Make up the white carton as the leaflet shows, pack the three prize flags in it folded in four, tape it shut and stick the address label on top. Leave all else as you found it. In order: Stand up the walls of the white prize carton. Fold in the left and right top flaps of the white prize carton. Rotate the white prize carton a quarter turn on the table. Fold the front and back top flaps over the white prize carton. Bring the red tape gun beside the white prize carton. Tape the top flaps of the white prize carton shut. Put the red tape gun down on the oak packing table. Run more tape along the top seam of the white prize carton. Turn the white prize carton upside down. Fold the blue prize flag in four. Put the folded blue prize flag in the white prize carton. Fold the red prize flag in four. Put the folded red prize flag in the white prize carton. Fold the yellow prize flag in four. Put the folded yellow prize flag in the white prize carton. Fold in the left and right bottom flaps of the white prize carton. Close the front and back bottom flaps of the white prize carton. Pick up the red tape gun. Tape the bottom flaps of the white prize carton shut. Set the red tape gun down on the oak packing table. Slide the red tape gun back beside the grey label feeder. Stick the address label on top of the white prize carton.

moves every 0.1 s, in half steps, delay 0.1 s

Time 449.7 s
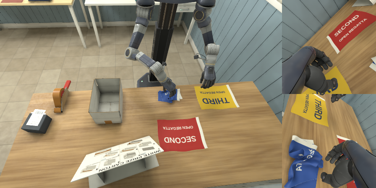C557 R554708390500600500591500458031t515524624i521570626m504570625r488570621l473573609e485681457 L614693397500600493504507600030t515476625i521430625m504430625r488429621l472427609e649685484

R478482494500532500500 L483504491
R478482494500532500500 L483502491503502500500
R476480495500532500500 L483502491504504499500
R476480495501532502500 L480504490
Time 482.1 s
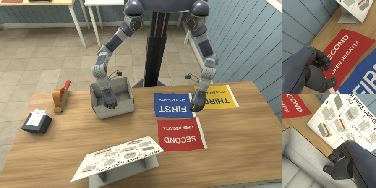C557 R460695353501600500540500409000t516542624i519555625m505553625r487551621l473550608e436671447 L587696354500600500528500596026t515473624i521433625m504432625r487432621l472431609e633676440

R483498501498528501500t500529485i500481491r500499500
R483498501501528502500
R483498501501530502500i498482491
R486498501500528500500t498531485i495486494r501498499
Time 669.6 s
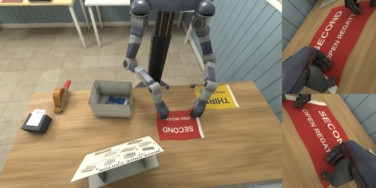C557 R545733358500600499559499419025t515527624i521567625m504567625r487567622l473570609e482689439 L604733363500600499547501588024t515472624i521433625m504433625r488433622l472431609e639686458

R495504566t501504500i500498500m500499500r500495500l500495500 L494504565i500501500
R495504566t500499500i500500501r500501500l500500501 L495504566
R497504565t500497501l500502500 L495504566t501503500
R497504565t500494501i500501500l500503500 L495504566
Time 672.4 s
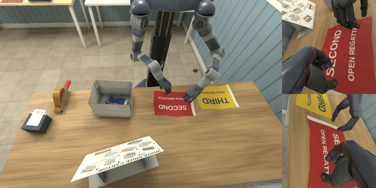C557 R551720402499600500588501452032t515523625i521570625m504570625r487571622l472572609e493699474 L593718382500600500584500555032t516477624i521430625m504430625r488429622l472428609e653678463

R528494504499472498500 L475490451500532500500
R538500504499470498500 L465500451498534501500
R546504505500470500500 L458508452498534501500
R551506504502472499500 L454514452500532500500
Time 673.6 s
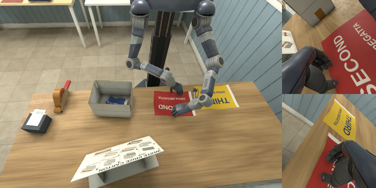C557 R573728403499600500600501501032t515523625i521570625m504570625r487571622l472572609e487693444 L573728357500600501600500501032t516477624i521430625m504430625r488429622l472428609e630665423

hold
hold
R498510501 L497510502
R500520503 L491520502
R500524503 L490524503
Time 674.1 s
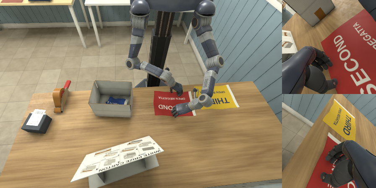C557 R573729403500600500600500500032t515523625i521570625m504570625r487571622l472572609e487693445 L573729357500600500600500501032t516477624i521430625m504430625r488429622l472428609e630665423

R497524502 L491522502
R498514501 L494514502
hold
L500502503t499499500
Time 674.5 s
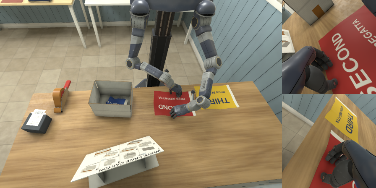C557 R573733403500600500600500500032t515523625i521570625m504570625r487571622l472572609e487693447 L572733357500600500600500501032t516477624i521430625m504430625r488429622l472428609e627666422

R498504501t500501500
Lt500498500
hold
R498502501 L500500503m500499501
R498500501 Lt499498500
Rt500505500i500496500m500496500r500495500l500496500 Lt499495500i500503501m500503501r500504500l500504500
Rt500506500i500495500m500495500r500494500l500495500 Lt500494500i500504500m500505500r500505500l500505500
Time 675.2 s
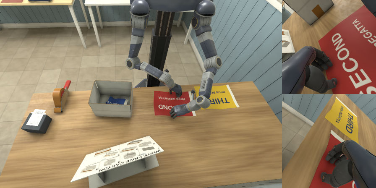C557 R573733403500600500600500500032t515524625i521570625m504570625r487571622l472572609e487693446 L572733357500600500600500501030t515476625i521430625m504430625r488429622l472428609e627666423

Ri500495500r500494500l500495500 Li500505500m500505500r500505500l500505500
Rt500505500i500495500m500495500r500494500l500495500 Lt500495500i500506500m500506500r500505500l500505500
Rt500505500i500495500m500495500r500494500l500495500 Lt500495500i500505500m500505500r500505500l500505500
Rt500505500i500495500m500495500r500494500l500495500 Lt500495500i500506500m500505500r500505500l500505500
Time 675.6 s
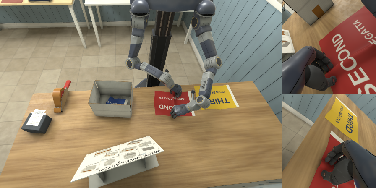C557 R573733403500600500600500500019t515530625i521564626m504564625r487562622l472565609e487693447 L572733357500600500600500501018t515470625i521437626m504437625r488436622l472435609e627666423

Rt500505500i500494500m500495500r500494500l500495500 Lt500495500i500506500m500505500r500505500l501505500
Rt500506500i500494500m500495500r500494500l500495500 Lt500495500i500506500m500505500r500505500l501505500
Rt500506500i500494500m500495500r500494500l500495500 Lt500494500i500506500m500505500r500505500l500505500
Rt500508499i500492499m500495500r500494499l500495500 Lt500494500i500507500m500505500r500505500l500505500
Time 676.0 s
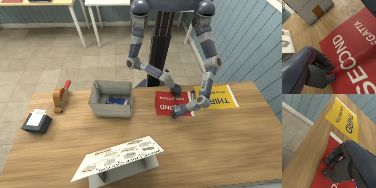C557 R573733403500600500600500500010t515534625i521560626m504557625r487555622l472559609e487693447 L572733357500600500600500501006t515464625i521443626m504443625r488443622l473441609e627666423

R500502503t500509499i500496499m500495500r500494499l501495500 Lt500493499i500507499m500505500r500505500l500505500
R500502503t501504499m500495500r500495500l501495500 Lt500492499i500508498m500505500r500505500l500505500
Rm500494499l500495500 Lt500494499m500506499r500505500l500505500
Rm500494499l500496500 Lt500495499i499504499m500502500r500505500l500504500
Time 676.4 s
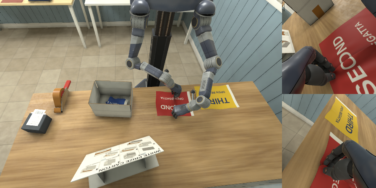C557 R573733403500600500600500500002t514538625i521556626m504552626r487548622l473552609e487693447 L572733357500600500600500501000t515462626i522448626m504448626r488449622l472447609e627666423

Rt501507498i500497499m500499499r501500500 Lt500489496i498507497m500503498
Rt502513496i500494498m500499498 L501500502t501483494i498510496m500504497
Rt502518494i499492497m500498498 Lt501479493i499511496m501505497
R500502503t502518494i499492497
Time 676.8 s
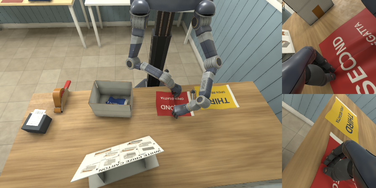C557 R573733403500600500600500500000t514539625i521555625m504552626r488548622l472549609e487693446 L572733357500600500600500501000t515463626i521449626m504450625r488453622l472451609e627666423

L500502503
L500502503
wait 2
R501478502 L501476504
R501454502 L504452505
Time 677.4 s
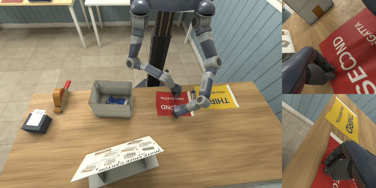C557 R573733403499600500600501500000t514540625i521555625m504553626r488548622l472549609e487693447 L572732357500600501600500501000t516462626i522448626m505450625r488453622l472451609e627666423

R504444502 L505442504497502500500
R505444504502500499500 L508442507
R508444504 L513444507500500500500
R512448506500498500500 L519446508500498500500
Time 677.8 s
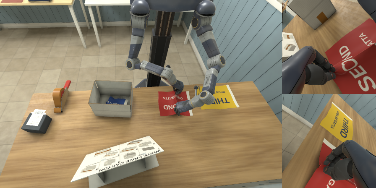C557 R574720403500600500600500500000t514540625i521555625m504553626r488548622l472549609e488692442 L573720358500600499600500500000t516462626i522448626m505450625r488453622l472451609e632664423

R518450507 L523448507500498500500e528482504
R520448507500498500500 L526450508500496500500e528482504
R522448509500496500500 L527452509e526482505
R522450509 L527452509500498500500
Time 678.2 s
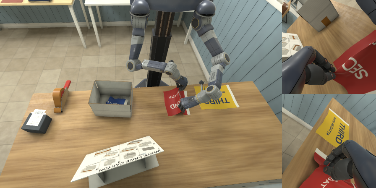C557 R578709404500600500600500502000t514540625i521555625m504553626r488548622l472549609e490688435 L579709359500600499600500502000t515462626i522448626m505450625r488453622l472451609e639661425

R522450509500498500500m501494497 L528452511
R522450509500496500500 L527450509500498500500
R522452509 L527450509503496500500
R520452510500498497500 L527452509
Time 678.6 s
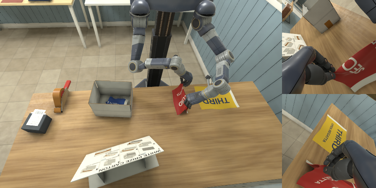C557 R584698406500600500600500505000t514540625i521555625m504553626r488548622l472549609e494683427 L585698361500600499600500504000t515461626i522448626m505450625r488453622l472451609e645657427

R520450510500498497500 L526452511500498500500
R519452508500498500500 L524454509e519478505
R512472506 L515472506500498500500
R502492503500498500500 L502490503
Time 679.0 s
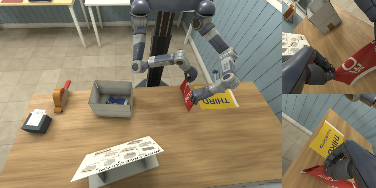C557 R588688407500600500600500506000t514540625i521555625m504553626r488548622l472549609e499677421 L591688362500600499600500506000t515461626i522448626m505450625r488453622l472451609e649653428

hold
hold
hold
hold
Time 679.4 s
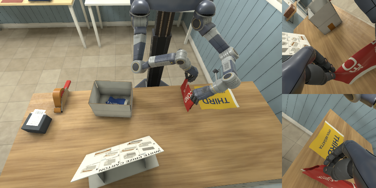C557 R588688407500600501600500507000t514540625i521555625m504553626r488548622l472549609e499677420 L591688362500600500600500506000t515461626i522448626m505450625r488453622l472451609e650653428

R500498503
hold
R498502501 L498502501
R497520502 L497520502
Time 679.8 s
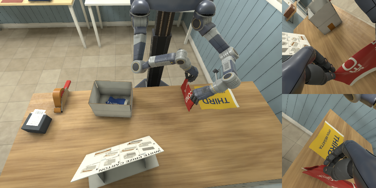C557 R589688407500600500600500507000t514540625i521555625m504553626r488548622l472549609e500677420 L591688363500600500600500506000t515461626i522448626m505450625r488453622l472451609e650653428

R497540502e487516515 L495540504
R488548501e480520520 L488548501
R478548501 L480546500
R470542500 L470542500
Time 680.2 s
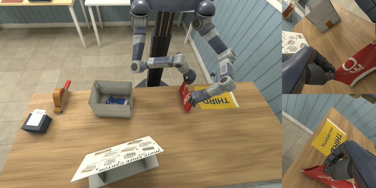C557 R587697407500600501600500507000t514540625i521555625m504553626r488548622l472549609e497680423 L590697362500600500600500506000t515461626i522448626m505450625r488453622l472451609e648656429

R464538499 L463538501
R462538499 L461536502
R462538499 L463536501
R463536501 L463538498e479508489
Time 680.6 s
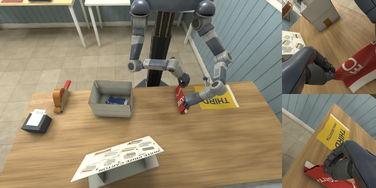C557 R579706407500600500600499507000t514540625i521555625m504553626r488548622l472549609e491686431 L582706362500600500600500506000t515461626i522448626m505450625r488453622l472451609e644660428

R463536501 L463538498
R462538499 L463536501
R462538499 L463536501
R463538501 L464536499
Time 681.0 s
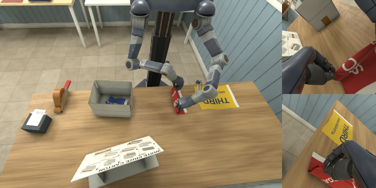C557 R571714406501600500600499507000t514540625i521555625m504553626r488548622l472549609e487691440 L574714361500600500600500506000t515461626i522448626m505450625r488453622l472451609e639663427

R464536499 L463536501
R464536499 L462536499
R463538501 L463536498
R462536499 L464536499
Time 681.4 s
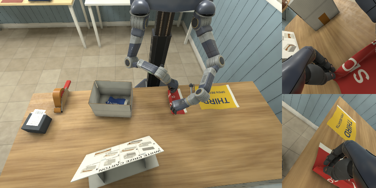C557 R563723406501600500600499507000t514540625i521555625m504553626r488548622l472549609e484694450 L566723361500600500600500506000t515461626i522448626m505450625r488453622l472451609e633666425

R460534498 L462532499
R456530498 L457526500
R454522500 L454522500e466496485
R471512502t502511496i500496498m500498498r499504500l499504500 L470512500t501486494i498506497m500500499r499496500l499497500
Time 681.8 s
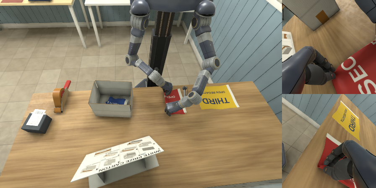C557 R554730405501600500600499507000t514540625i521555625m504553626r488548622l472549609e485697459 L557730360500600500600500506000t515461626i522448626m505450625r488453622l472451609e625668423

R491504502t501499498i500504499m500506499r499511500l499509501 L491502502t500499497i499495500m499492500r499490500l499491501
Rt501489499i500510500m500512499r500513500l499515501 Lt500509499i499487500m499488500r500486500l499485501
Rt501487500i500510500m500512500r500515500l501515500 Lt501511500i500485500m500486501r500484501l501484500
Rt500489501r500509500 Lt500510500i500490498r501491500l501490499
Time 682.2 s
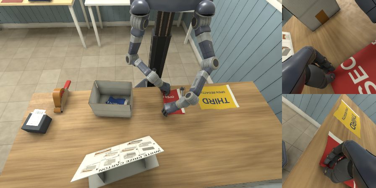C557 R551731405500600501600500507012t515535623i521561625m504561625r487559622l471561610e485697462 L554731360500600500600500506009t515465624i521442627m504441625r487441622l471439610e623667422

Rt500496501m500502501 Li500495499r500495500
Lt500501500m500499500
R500496503 L500496503
R498480501e489496486 L502472503
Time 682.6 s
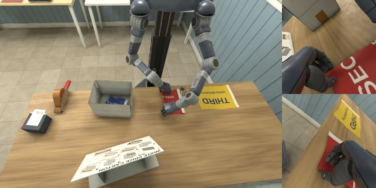C557 R551731405500600501600500507023t515528625i521566625m504566626r487566622l473568610e485697462 L554731360500600500600500506023t515472624i521435625m504434625r487434622l472432609e623667422

R498462501e485494477 L506444505500498500500
R496456498500504500500 L517446509500488500500
R492458496500508500500 L531464517500476500500
R487466493500514500500 L537476522500470500500
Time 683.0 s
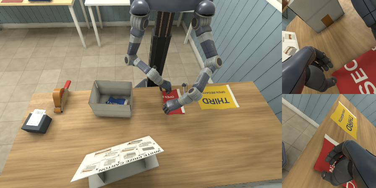C557 R551723404500600500600500505023t515528625i521566625m504566626r487566622l473568610e483697459 L557721361500600499599500513023t515472625i521434625m504434625r487434622l472432609e628666423

R483474488500520500500 L541478524500470500500
R481476485500520500500 L541480524502470499500
R479476486500520500500 L540482522502470499500e541506537
R479478486500520500500 L540482522500470500500e539504538
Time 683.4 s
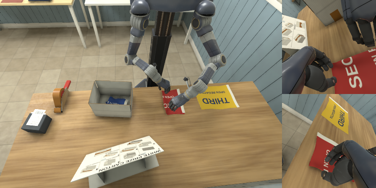C557 R547717401500600500600500491023t515528625i521566625m504566626r487566622l473568610e483697459 L566717366500600500593500536023t515472625i521434625m504434625r487434622l472432609e639669431

R479478486500520500500 L540480522500470500500
R479480486500522500500 L538480524500470500500
R482482486500522500500 L538482524500470500500
R486484485501520502500 L533486523500470500500
